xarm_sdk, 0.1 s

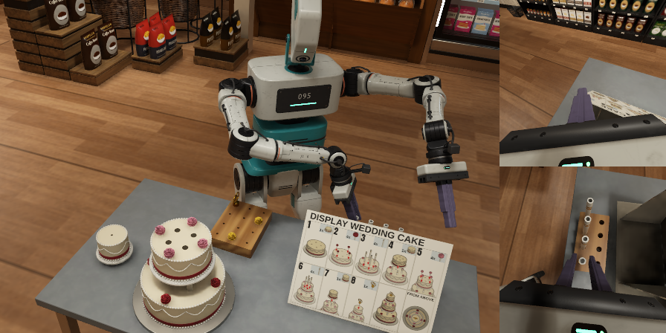R 485 95 916, 25 34 -91, 80 -60 0, 30. L 761 204 1132, 70 -6 -71, -6 -100 3, 0. Base. Camera 1504 -615 1979, -77 24 -59, 27 96 4
right.set_servo_cartesian([485.3, 95.4, 916.0, -179.7, -24.8, 53.0])
right.set_gripper_position(200)
left.set_servo_cartesian([761.3, 203.9, 1131.6, 177.6, -44.5, -1.7])
left.set_gripper_position(0)
base.move(0.0, 0.0, 0.0)

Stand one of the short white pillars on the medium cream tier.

right.set_servo_cartesian([485.2, 95.5, 916.1, -179.8, -24.8, 53.0])
right.set_gripper_position(54)
left.set_servo_cartesian([761.2, 203.8, 1131.7, 177.6, -44.6, -1.7])
